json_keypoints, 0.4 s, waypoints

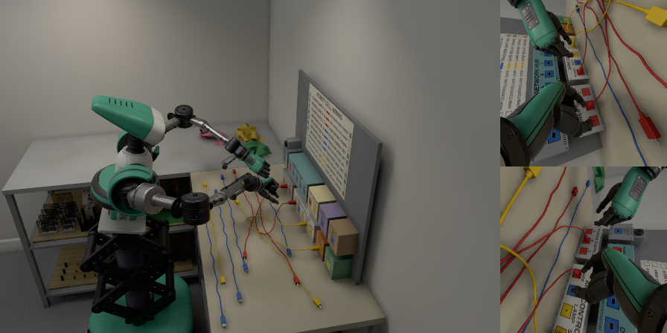R 647 -106 88, 69 -20 -70, 28 96 0, 18, tips 15 24 125, 15 70 125, 6 43 72, -10 40 65, -21 39 59. L 650 100 89, 67 21 -71, -29 96 0, 17, tips 15 -24 124, 15 -70 126, 6 -44 74, -10 -40 66, -21 -39 60. Base. Camera 247 -1577 1091, 17 86 -48, 98 -19 -1
{"right": {"points": [565.0, -82.0, 171.9, 642.2, -123.8, 87.9, 652.7, -87.5, 88.0], "thumb": [15.0, 23.8, 124.5], "index": [14.9, 70.1, 125.3], "middle": [6.4, 43.0, 72.1], "ring": [-10.0, 40.1, 65.0], "little": [-21.4, 39.4, 58.7]}, "left": {"points": [569.0, 74.4, 174.0, 644.5, 117.5, 89.2, 655.5, 81.6, 89.1], "thumb": [14.9, -24.4, 124.1], "index": [15.3, -69.9, 125.5], "middle": [6.5, -43.8, 74.2], "ring": [-10.0, -40.0, 66.0], "little": [-21.2, -38.8, 59.8]}, "base": [0.0, 0.0, 0.000]}

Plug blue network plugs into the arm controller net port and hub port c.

{"right": {"points": [565.8, -106.6, 188.1, 617.0, -177.0, 103.4, 642.2, -148.6, 103.5], "thumb": [15.3, 23.5, 124.8], "index": [14.9, 70.5, 125.4], "middle": [6.4, 43.0, 74.1], "ring": [-10.0, 40.1, 66.0], "little": [-21.4, 39.2, 59.7]}, "left": {"points": [569.5, 104.4, 190.5, 618.9, 175.8, 105.6, 644.3, 148.6, 105.7], "thumb": [14.2, -24.0, 124.0], "index": [14.6, -69.7, 125.1], "middle": [6.4, -43.9, 74.4], "ring": [-10.1, -39.9, 65.9], "little": [-21.7, -39.6, 59.4]}}
